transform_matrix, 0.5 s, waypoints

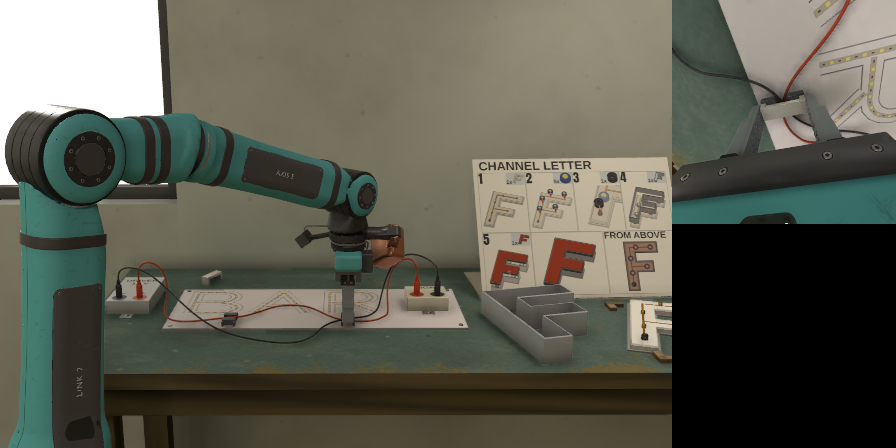R 471 -410 23, 0 1 -100, 100 -4 0, 51. Camera -915 -343 533, 97 -3 -24, -3 -100 0
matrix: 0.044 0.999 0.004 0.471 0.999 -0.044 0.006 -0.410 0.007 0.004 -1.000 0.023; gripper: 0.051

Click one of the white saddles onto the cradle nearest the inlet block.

matrix: 0.043 0.999 0.004 0.470 0.999 -0.043 0.006 -0.411 0.006 0.004 -1.000 0.013; gripper: 0.041
